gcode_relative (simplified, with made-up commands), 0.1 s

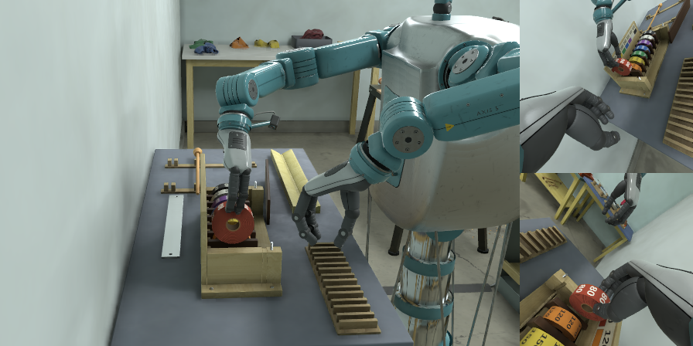R 489 206 171, 14 1 -99, -2 100 0, 19, tips 16 29 125, 25 63 126, 7 63 125. L 350 424 204, 0 0 -100, -88 48 0, 24, tips 15 -27 124, 24 -66 125, 6 -67 126. Base. Camera 531 1236 601, -8 -94 -34, -100 8 3

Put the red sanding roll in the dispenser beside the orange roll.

T1 G91 G1 X0.1 Y-0.1 Z-6.3 A0.0 B0.0 C0.0 S4.5
T2 G91 G1 X0.0 Y0.0 Z0.0 A0.0 B0.0 C0.0 S24.0
